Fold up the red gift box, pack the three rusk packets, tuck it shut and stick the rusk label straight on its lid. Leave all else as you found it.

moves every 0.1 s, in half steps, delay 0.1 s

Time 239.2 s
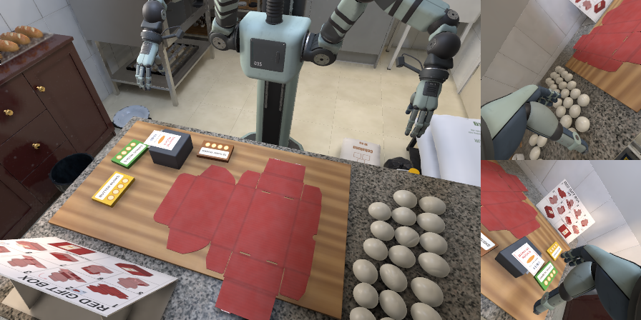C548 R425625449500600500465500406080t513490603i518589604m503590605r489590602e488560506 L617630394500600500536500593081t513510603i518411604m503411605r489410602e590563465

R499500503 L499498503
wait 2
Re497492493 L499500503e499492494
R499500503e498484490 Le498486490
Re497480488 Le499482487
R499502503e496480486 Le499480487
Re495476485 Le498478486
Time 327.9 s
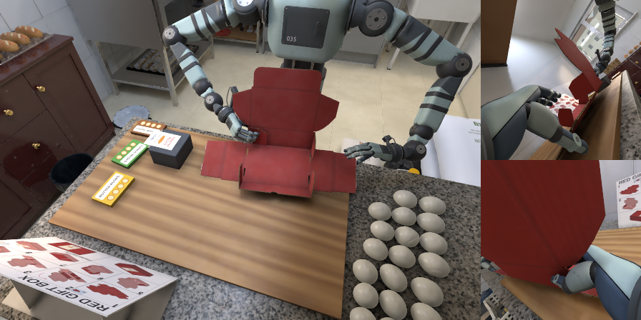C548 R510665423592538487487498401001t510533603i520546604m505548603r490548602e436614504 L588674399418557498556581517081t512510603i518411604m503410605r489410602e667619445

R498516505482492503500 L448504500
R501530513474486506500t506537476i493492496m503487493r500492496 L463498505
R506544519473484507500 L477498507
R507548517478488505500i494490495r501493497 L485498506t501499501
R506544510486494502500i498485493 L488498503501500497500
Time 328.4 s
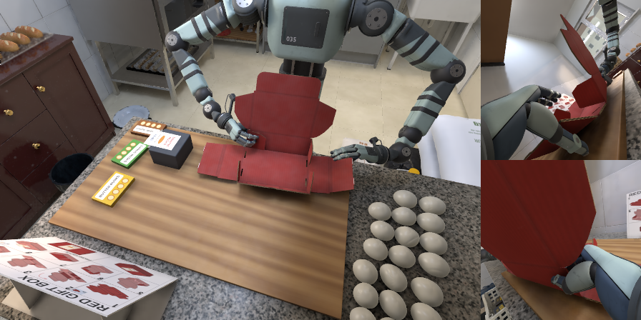C548 R510673425591540488497478402002t509533603i518547604m501548603r489546601e437618503 L580675399418558498556581517081t512512603i518411604m503410605r489410602e665621444

R507538506i499483492m503486492 L486494502501502493500
R504532505502498499500 L479486496502502488500t501498501
R502522499511498500500i495486493r501494497 L463468483504502472500
R498518496519500499500 L446454468506502456500
R498518496521500498500i500485493m499487493 L434458460506498448500
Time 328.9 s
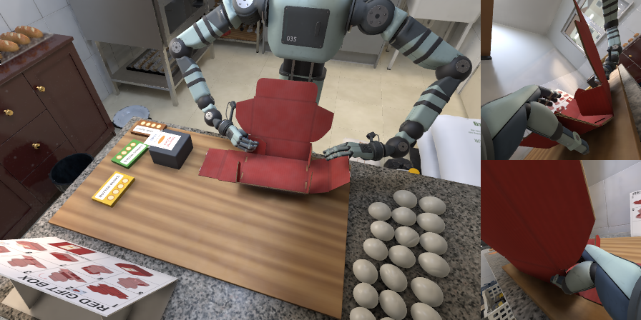C548 R510679425591539489499477403002t510532603i515546603m506548603r490547601e440624500 L573670396428570501569571518081t513511603i518411604m503410605r489410602e666617440

R499518498521498498500i502484493r500494497 L427470459508494445500
R498518501522498500500t508538474i501481490m498490497r500496499 L425480460509490444500e445506434
R499516498523498499500 L427488459510484446500
R499516498525498498500 L434494460511476452500
R501518497523498499500 L442496465509470459500t499500500
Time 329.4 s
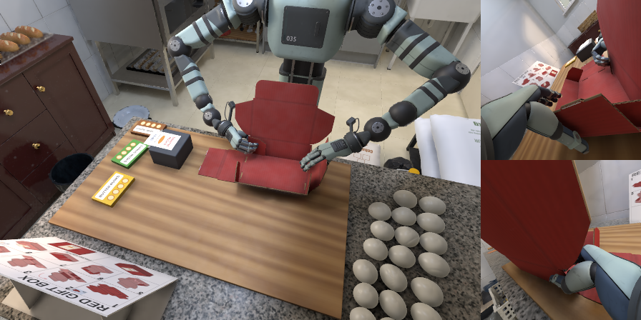C548 R510680424593537495498492400003t513532603i517546604m505549604r490548601e439622498 L555665385469595504591528530081t513510603i518411604m503410605r489410602e654614424

R501518502517498499500 L466496480505478476500
R502518506 L489498494502492490500
hold
hold
hold
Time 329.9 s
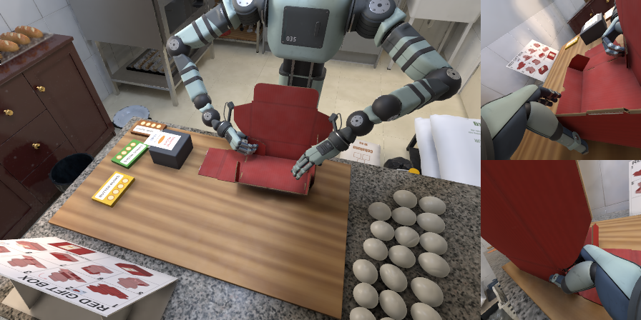C548 R510679423593536497498499400002t513532603i517546603m505548604r490547601e439621497 L549664382483598505590513542081t512510603i518411604m503410605r489410602e642613415

hold
R503514507 L482504473508484484500
R503512507e503504501 L467508447517468467500
R502512506511498500500e503504501 L465510447520464459500
R502510504517498499500 L477514464522466459500
R501510502523498497500 L492518480526472459500
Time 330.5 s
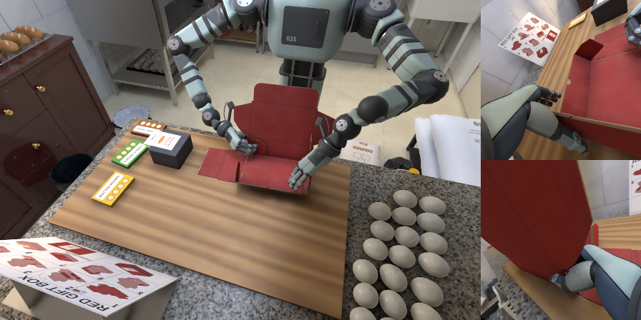C548 R510679423593536498498501400003t513532603i517546604m505549604r490548602e439621498 L544666374501599514581491558081t512510603i518411604m503410605r489410602e625610407

R502510499524498496500 L502522488531478459500t500501500e381444480
R502512499521498498500 L501518497529492466500e385444489
R501512502516498498500 L497506503522508474500e400460505
L488502518512530488500e432468504
R502510506 L483498531506548500500t501499501e469470504
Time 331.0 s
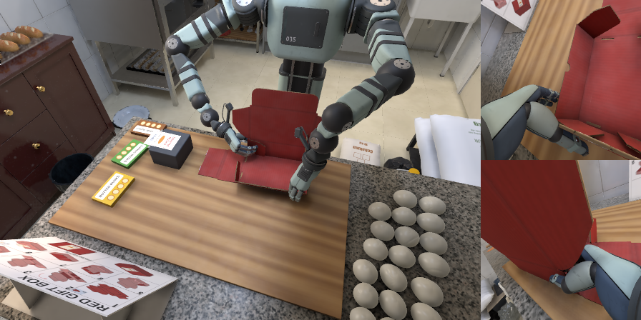C548 R509679421594533503498515401003t512532603i517546603m505549604r490548602e439619496 L544671372529587539565452560081t512512603i518411604m503410605r489410602e596598403

L481496538502552506500e488470498
L480496536499548509500t503498501e503480501
L474498526497534514500e505494496
L466502516496520517500
L462508513492512523500t503498501
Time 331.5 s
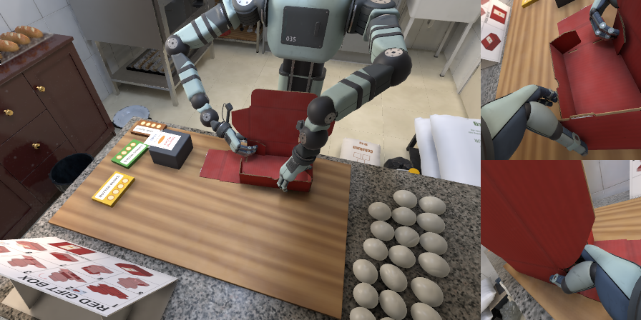C548 R509679421594533504499516401002t512532603i517546603m505548604r490548602e439619496 L539670379538589526585455529081t512512603i517411604m503410605r489410602e594592403

L461512516491508530500
L467514516490502534500t504493503
Rt508538473m499489494r500494498 L476518514489498537500t504492503
L484518513488496540500t504492503
L492518512488496540500t503493503i501499500
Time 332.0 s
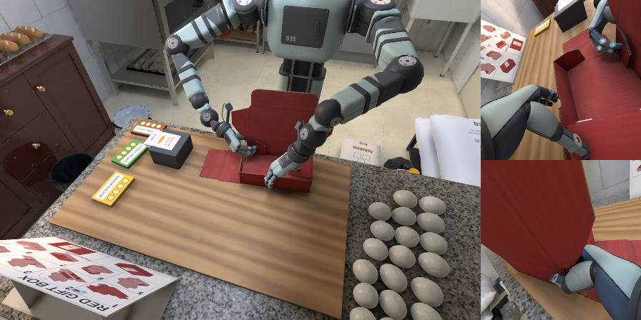C548 R509679421594533504499516401002t512532603i517546603m503549604r490548602e439619495 L529674381511598515595485528081t514512603i517411604m503410605r489410602e608600402

L505516511489492537500t501494502
L510514509490490532500e569548521
L509510507493494520500t499497501e544536517
Lt499499500
Lt498501500i501502501
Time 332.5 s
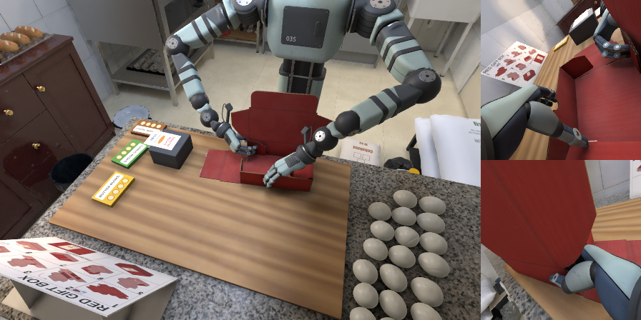C548 R509679421594533504499516401002t512532603i517546603m502548604r490547602e439619496 L528677382487599507593510534081t516506605i517409604m503410605r489410602e621608405

Lt497502499
L504504500499494498500t497502499i501502501m500501500
L515512489505462487500t496506497i501499499m500498498r500497499
L527518476512428476500t496508497i501499499m500498499
L533516471512414471500t497509496i500498499e458502493
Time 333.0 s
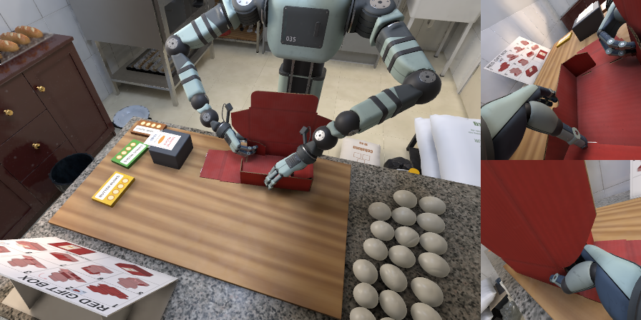C548 R509679421594533504499516401002t512532603i517546603m502548604r490547602e439619495 L530678381489599508589506545081t514506604i518411604m503410605r489410602e621609405

L537512474512410471500t497507496
L541510485510408476500t497506496
L546504490503406481500t497504496
L549504497502404484500t498502497
Rt507538474m502488494 L545504505503406486500t498500499e417468498
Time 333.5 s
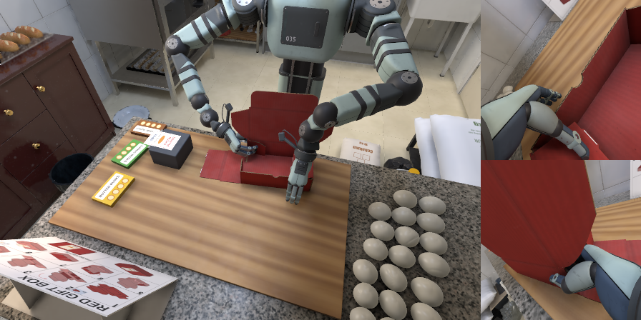C548 R509679421594533504499516401002t512532603i517546603m502548604r490547602e439619495 L540681376502599516524484596081t512516599i518412605m503408604r489407601e607609404

L543504515505412487500e410430496
L543500515504414490500t500499499e416422502
L543500521505410491500t498500499e427440511
R502510506505500502500 L543500532508408492500t500501500e436458513
L532500526506432493500e455476512
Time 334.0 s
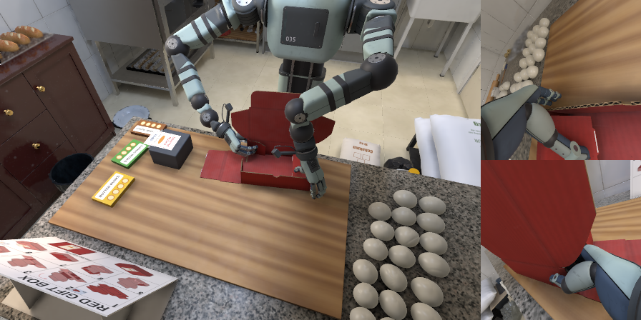C548 R509679421594533504499516401002t512532603i517546603m502548604r490547602e439619495 L552682381496597522436480574081t512517598i518412605m503408604r489407601e583592405

L514500512
L504500505t498500501
L503500501500500500500t498499500
Lt502500501
hold
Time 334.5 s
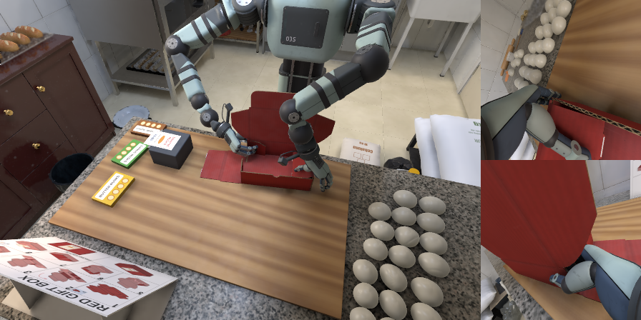C548 R509679421594533504499516401002t512532603i517546603m502548604r490547602e439619495 L555682383493597523421481558081t513519598i518412604m503408604r489407601e581591406

Lt499499501
Lt500499501
Rt506538474m502487493 Lt501499500
Lt502499500
L505500513502488499500t499503499i499504501m500504501r500505501
Rm504486492 L512500530504464498500t498501499i499507501m500507501r500509501
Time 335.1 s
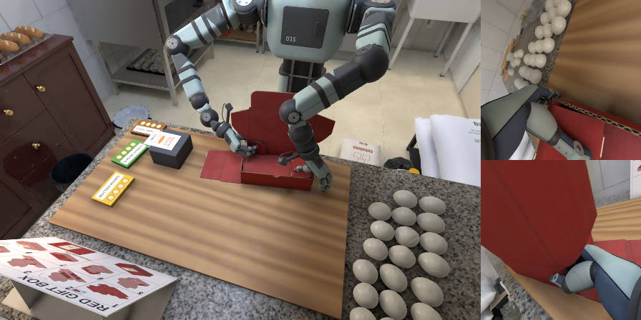C548 R509679421594533504499516401002t512532603i517546603m500548604r489547602e439619495 L555682383493597523421481558081t514520598i518411604m503408604r489407601e581591406

L513500538505446496500i500510501m500510501r500512501e475488508
L512498534505442496500t498499500i500508499m500511500r500511500e474482511
L506498526506456498500m500511500r500511500e481488506
L504500516504476498500t499500500i500505499m500512500r500511500e488494503
L502502510503490501500t500501499i500506500m500512500r500511500e496498500
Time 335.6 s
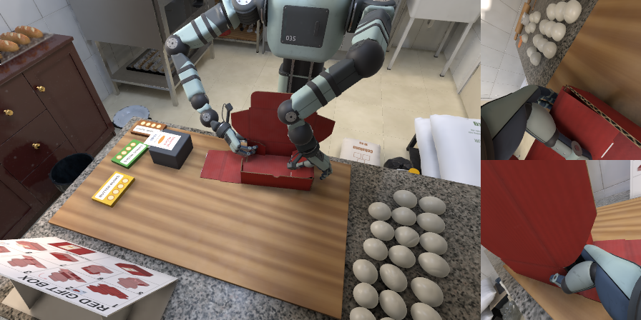C548 R509679421594533504499516401002t512532603i517546603m501548604r490547602e439619495 L556682391486596523404481520081t513522597i517425606m504421605r489422602e577588407

L499500509501496502500t500503498i500509500m500512500r500511500e496494502
L497502508501496502500i500511500m500507500r500505500e493496503
L497502508503496501500i500505500m500505500r500505500e493502503
L496502506503494503500i500505500m500503500r500503500e494496500
L496502506t500495503i500502500m500501500r500505500
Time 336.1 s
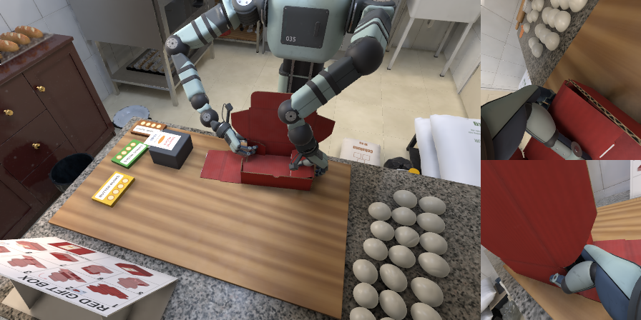C548 R509679421594533504499516401002t512532603i517546603m501548604r490547602e439619495 L555682393483596523403480513077t513525595i517436605m504436605r489435602e576587408

L496502506501498502500t500493503r500504500
L496502506500498500500t500492504i500503500m500502500r500504500e490498502
L498502505t500493503r500504500e487496505
L498500505i500503499m500503499e488498507
L498500505t499495502i500503499m500503499r500503500e486494508
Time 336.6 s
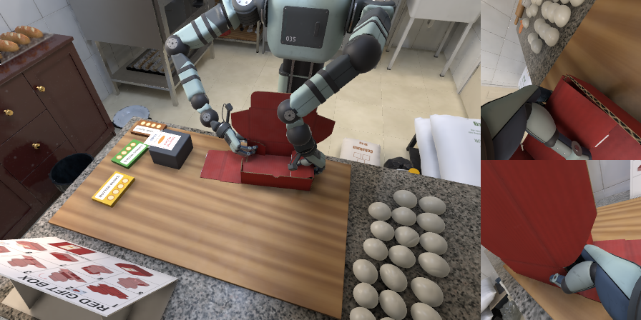C548 R509679421594533504499516401002t512532603i517546603m501548604r490547602e439619495 L554683394481595524403478510067t514519598i517439605m504438605r489441602e575586409

L496502506499500498500t499496502r500502499
L496502506i500503500m500502500
Rt505538475 L494502507t499497502i500504500r500503499e486500508
L494502507500502500500t499496501i500505499m500503500r500503499e486498508
Lt499495502i500506499m500504500
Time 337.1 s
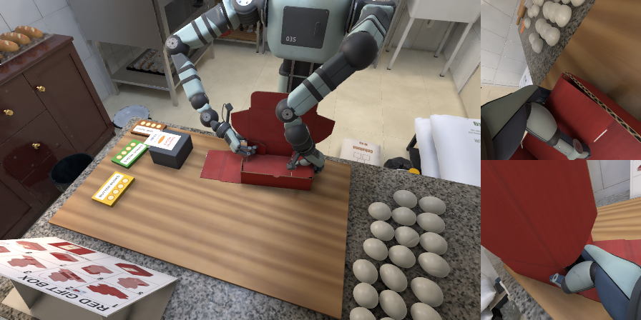C548 R509679421594533504499516401002t512532603i517546603m501548604r490547602e439619495 L553683395483596523403480510063t514515600i518440605m504440605r489441602e572584410

Lt499494502i500508498m500506499
Lt499494502i500509498
Lt499492502i499511498m500508498
hold
L493502505502500504500t499493501i499511497r501503500
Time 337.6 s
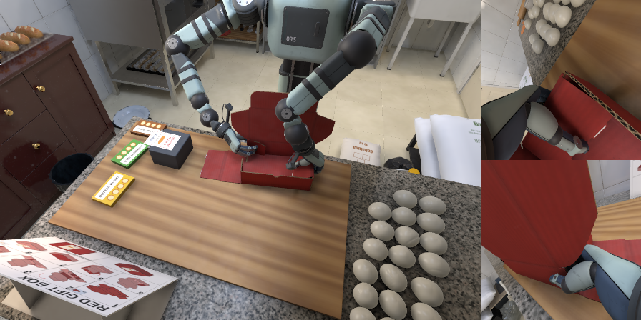C548 R509679421594533504499516401002t512532603i517546603m501548604r490547602e439619495 L553683395483596523403480511056t514510603i518441605m504441605r489441602e572584410

L493502505502500506500t500494501i500511497m500507498r501503500
L493502505502498506500t500494501i500511497m500507498r500504500
L493504505500498506500t500494501i500511497m500507498r500504499
Lt500494501i499512497m500507498r500504499
L492502506t500493501m500507498r500504499
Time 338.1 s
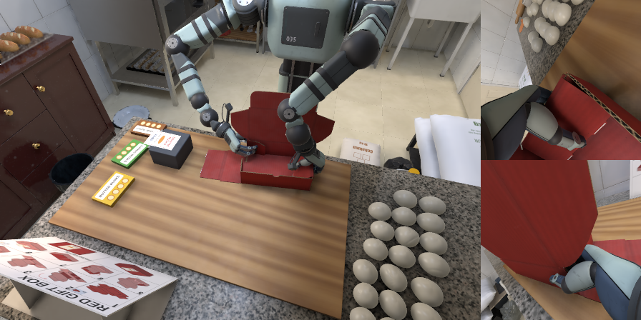C548 R509679421594533504499517401002t512532603i517546603m501548604r490547602e439619496 L554683395481595523403478510048t513504604i518444605m503443605r490443602e573584409

Lt500493501i500512497
Lt501488502i500518495m500514497
L490502506501502502500t501482503i500521494m500515497
Lt501481503i499520494r500504500
Lt500483502i498518494m501512497r500502500
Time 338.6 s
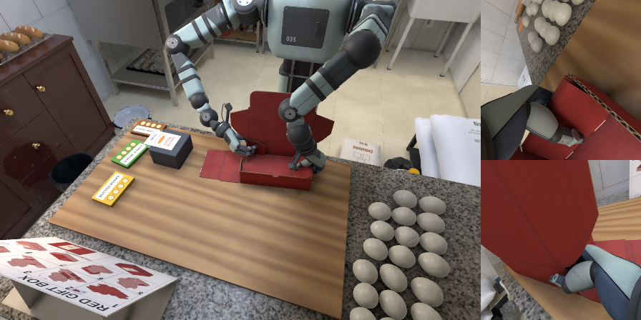C548 R509679421594533504498517401002t512532604i517545603m501548603r490547601e438619496 L554683395481596523403478510037t514498605i519448605m503448605r489446601e574583409

Rt508539473m503491496 L488502507503500501500t500485500m501511496r500502500
L488502507t499487499i498517493r500502500
Lt500488499
Lt500487499r500502500
L488502507t500486498r500503499
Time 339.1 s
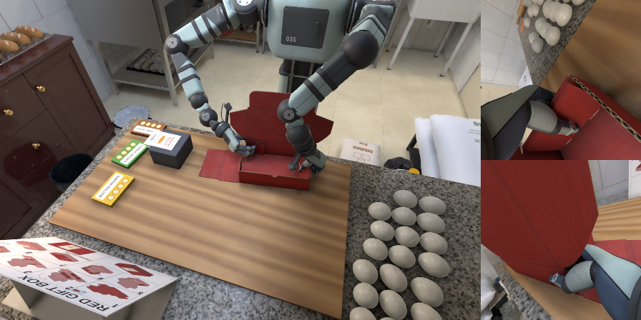C548 R508679422594533504498517401002t513531604i517545603m504547603r490547601e438619496 L554684395482596523403480510022t515486607i521452605m503451605r489450601e573584410

Lt500484498i495518491m501511495r500501500
Lt500482497
Lt499484498i496515493m500507497
L490506506500502500500t500480497i498520491m499512495
L492510508500504494500t500479497r501502500
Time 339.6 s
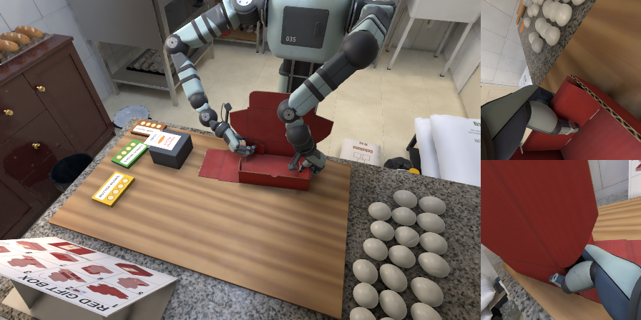C548 R508679422594533504498517401002t513531604i517545603m504547603r490547601e438619496 L554684394482596523403480510021t515485607i519452605m504451605r489450602e573584410

L494510507501504491500t500478496i497521490m500513494
L495510509501502493500t501476496
L497512508t501475495r500502499
L498512510502502504500t501473495i499520489m502512494r500502499
L499512509502500506500t502472494
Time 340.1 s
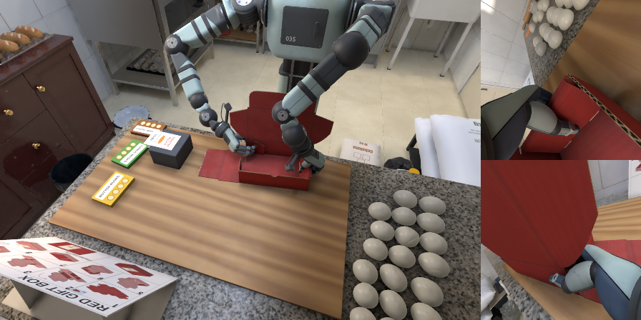C548 R508679422594533504498517401002t513532604i517545603m504547604r490547601e438619496 L555684394488597522402485512021t513487607i517454605m502453605r490451602e569586412

L501512508502500506500t504457479i497531485m503523493
L501510508502500506500t505456478r500501500
L499510509504500505500t505456478m503521493r500504499
L497510508503500507500t505461478m502518491
L495510509503500507500t504467482i496526483m502517489r500504499
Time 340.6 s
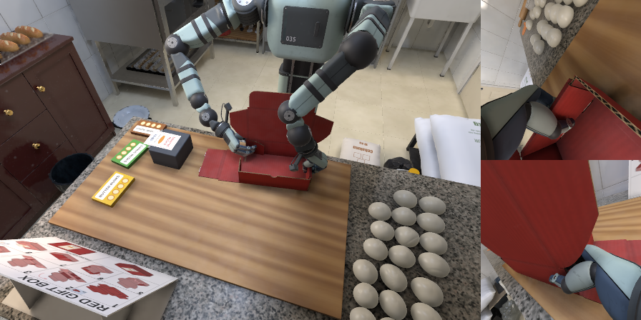C548 R508679422594533504498517401002t513532604i517545603m504547604r490547601e438619496 L556684394484596523402481511003t513476603i518460605m503459607r490454601e573584410

L495508509503500507500
L495508509503500507500
L495508509503498507500m502516490r500502500
hold
L494508507502500506500
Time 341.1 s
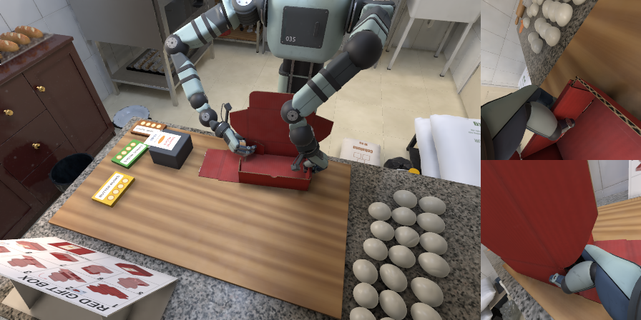C548 R508679422594533504498517401002t513532604i517545603m504547604r490547601e438619496 L556684394481596523403479510004t513477603i518461605m503459606r490458600e575584409

Lr500502499
hold
L494510507502500504500
L494516507503500501500
L494520507502500499500
L494526507502500499500
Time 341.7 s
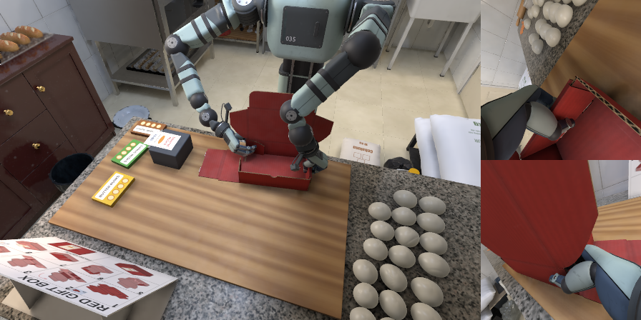C548 R508679422594533504498517401002t513532604i517545603m504548604r490547602e438619496 L556684394483596522403480511004t513477603i518461604m503460606r490459600e574584409

L494526507503502501500
L495526509
L495526509503500503500
hold
Lt505465483i496524484m502514491
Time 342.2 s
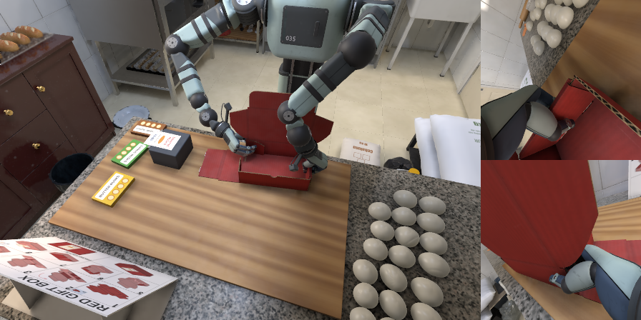C548 R508679422594533504498517401002t513532604i517545603m504548604r490547602e439619495 L557684394485597522402483511003t513477603i518462604m503461605r490459599e572585410

L493522509t502482495i498512494m501507497
L492518508t500501500i500499500m500501500
L492514508m500499500r500499500
L490512508
L490508508t500501500i500501500m500500499r500498500
L490506508502500499500i499500500m500500499r500497500
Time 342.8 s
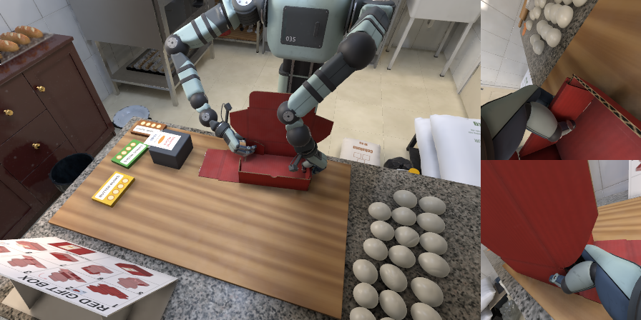C548 R508679422594533504498517401002t513532604i517545603m504547604r490547601e438619496 L556685394485596522402482511009t513479603i518458605m503457606r490458600e572585410

L490506508t500505500i500497499m500496499r500493501
L488506507501502497500t500508501i500489499m500489498r500489501
L488506507500502496500t500509501i500481498m500484499r500484502
L490506506500502496500t500508501i500478496m501481498r500487501
Lt500504501i498481496m501482498r500491501
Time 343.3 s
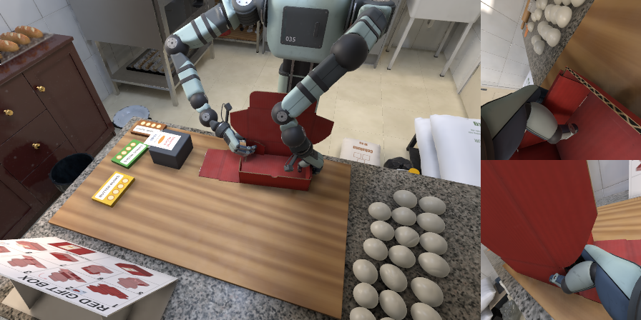C548 R509679422594533504499517401002t513532603i517546603m504548604r490547602e438619496 L554685395489597523402486512031t513487604i518443605m503444605r490444601e568587412

Lt500501500i499495500m501493499
L502500499t500498500i500503502m500501501
Rm500490495 Lt500497500i501507503m499506502
L503500501t500497500
Lt500499500i500499501m500500501
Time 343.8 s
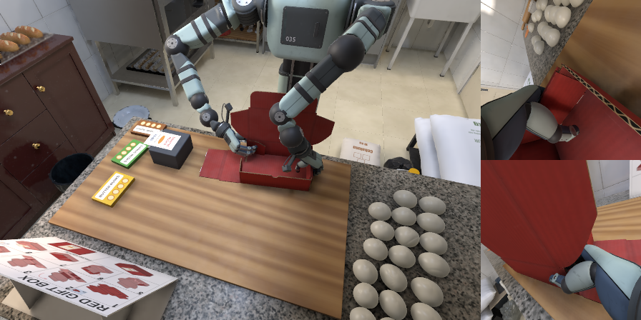C548 R509679421594533504499517401002t513532603i517546603m504548604r490547602e439619496 L553686395489597523402486512039t513488604i518436605m503436605r490438602e567587413

Lt500496500i500501500m500501500r500503500
L504498500t500495500i500505500m500504500r500504500
L504496500i500505500m500505500r500505500
Lt500495500i500505500m500505500r500504500
L504498500499500503500t500496500i500505500m500505500r500504500
L506500500500500504500t500496500i500505500m500505500r500504500
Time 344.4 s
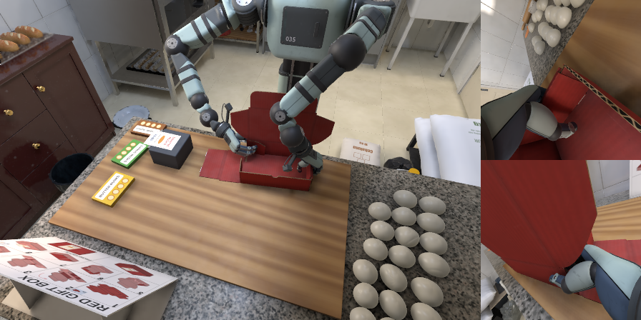C548 R509679421594533504499517401002t513532603i517546603m504548604r490547602e439619495 L553685395489597523402486512029t513482604i518441605m503441605r490442602e567587413

L506500500502498506500t500496500i500505500m500505500r500499500
L506500500502498506500t500496500i500505500m500505500
L507500501500500506500t500496500i500501500m500500499
L507500501500500506500t500496500m500499500r500499500
L504500500t500496500i500499500
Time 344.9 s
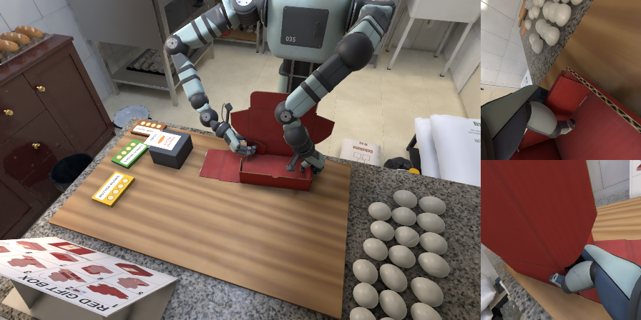C548 R509679421594533504499517401002t513532603i517546603m504548604r490547602e439619496 L555685395485596523402482511017t513477604i518447606m503446606r490442602e571585410

L506500500500498504500t500496500m500499500
L506500500500498506500t500496500i500499500
L506498500t499500500i500501500m500501500
L506498500502500504500t501489496i499508498m500504499r500501500
Lt503474488i499517494m500509497r500504499
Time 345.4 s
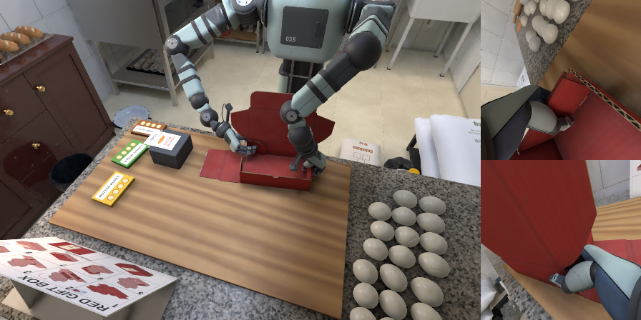C548 R509679421594533504499517401002t513532603i517546603m504548604r490547602e439619495 L555685395480595524403477510014t513472604i518446606m503445605r490442602e575584409

Lt506463477i499524489m501513495r500506498
L504500500500498500500t506466477i499524487m501512494r500506498
Rt506538474 Li499525487m501512495
Lm500512494r500503500
L504502498500500500500t505467477
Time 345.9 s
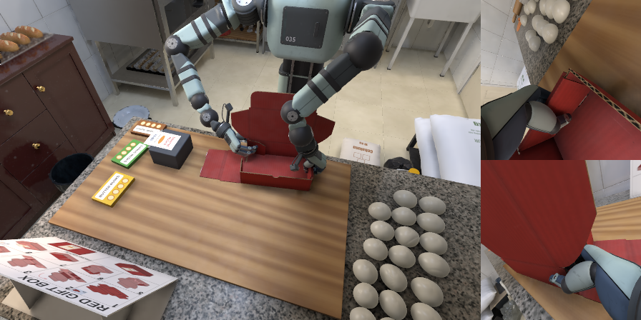C548 R509679421594533504499517401002t513532603i517546603m504548604r490547602e439619495 L555685395480595524403477510004t513466602i518450605m504449604r490448600e575584408

L502508499499500498500
L503512501498500496500r501503499
L503516501500502494500
L503518501
Lt507465476i499523488
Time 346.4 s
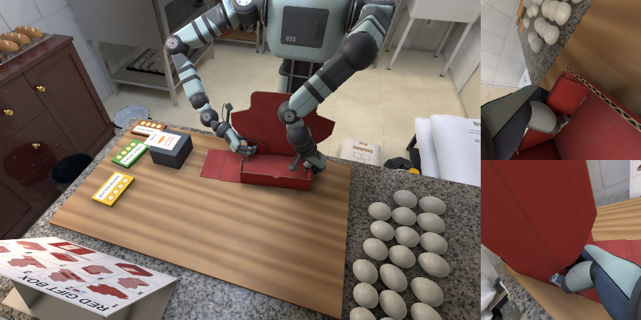C548 R509679421594533504499516401002t513532603i517546603m504548604r490547602e439619495 L555686395485596523402482512004t512466602i517451604m503450603r490449600e572586410

hold
hold
L504518500502498504500
L504522500501498508500
L504524500502498510500
L504526500502498510500
